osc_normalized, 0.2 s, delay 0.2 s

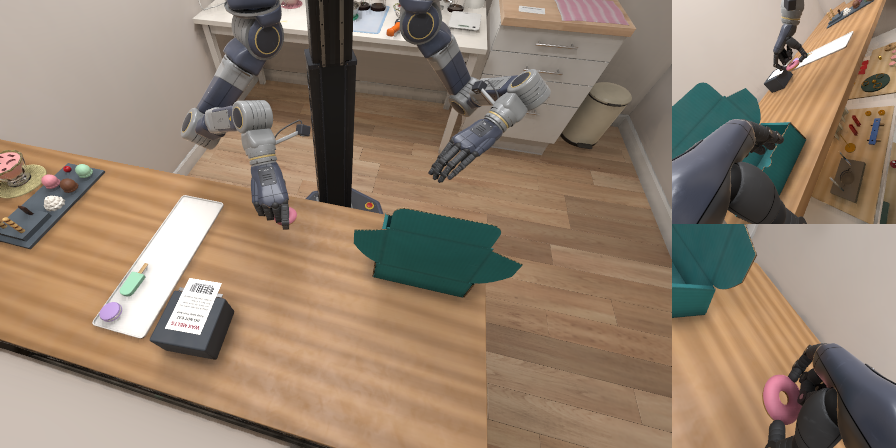R 482 -211 111, 12 3 -99, 99 7 12, 29, tips 16 16 108, 16 77 108, 6 44 66, -10 41 59, -22 40 54. L 418 220 135, 10 -25 -96, -35 89 -27, 96, tips 15 12 123, 21 -106 124, 4 -106 125, -13 -107 122, -28 -104 102. Base. Camera 955 -162 712, -58 9 -81, 17 98 -1

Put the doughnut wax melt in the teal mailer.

[0.035, 0.296, 0.025, 0.012, -0.029, 0.087, 0.69, 0.000, 0.000, 0.000, 0.000, 0.000, 0.000, 0.000, 0.000, 0.000, 0.000, 0.000, 0.000, 0.000, 0.000, 0.000, 0.000, 0.000, 0.000, 0.000, 0.000, 0.000, -1.00, 0.000, 0.000, 0.000, 0.000, 0.000, 0.000, 0.000, 0.000, 0.000, 0.000, 0.000, 0.000, 0.000, 0.000, 0.000, 0.000, 0.000, 0.000]
